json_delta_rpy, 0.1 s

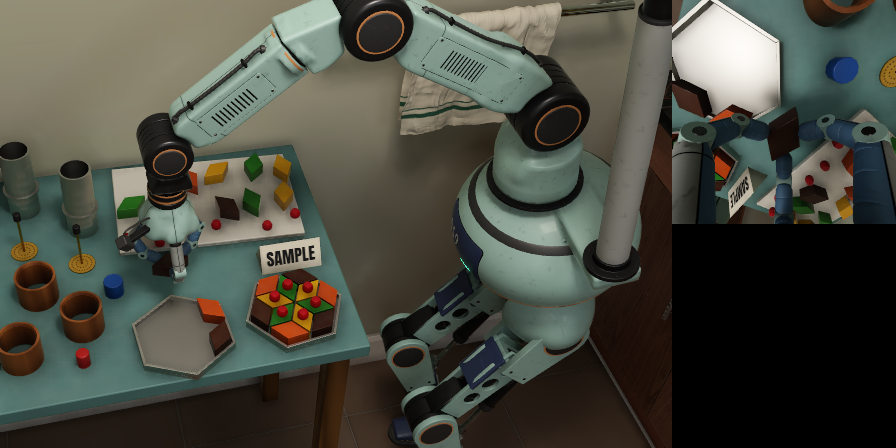R 579 44 79, 1 0 -100, 14 -99 1, 33, tips 0 -25 132, 21 12 132, -21 12 132. Base. Camera 638 1125 1248, -21 -68 -70, -97 22 8

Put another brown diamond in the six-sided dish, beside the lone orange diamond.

{"arm": {"position": {"x": -0.4, "y": 10.5, "z": -7.8}, "rotation": {"roll": -0.4, "pitch": 0.1, "yaw": -0.6}, "grip": 0.13}}
